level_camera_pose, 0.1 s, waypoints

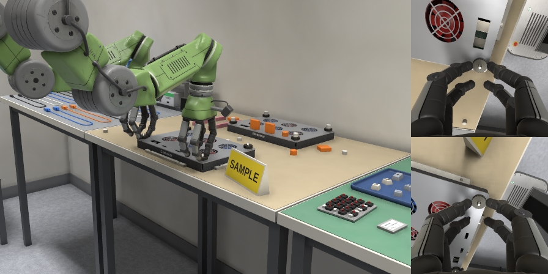R -19 336 1101, -6 100 4, -50 0 -87, 22, tips 18 -20 147, 18 18 147, -18 15 146, -18 -26 147. L -195 338 1304, -2 100 2, -61 1 -80, 22, tips 19 19 147, 18 -19 147, -18 -15 146, -18 16 146. Base. Camera 382, 0 26 97, 100 -1 0
R495584525494600504450500413022t500500500i500500500m500500500r500500500 L451585576498600502439501420022t500500500i500500500m500500500r500500500 B500500500

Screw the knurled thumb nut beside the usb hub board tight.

R495584525494600504450500413004t500515494i500481492m500483492r500522492 L451585576498600502439500421005t500484493i500520491m500517492r500484493
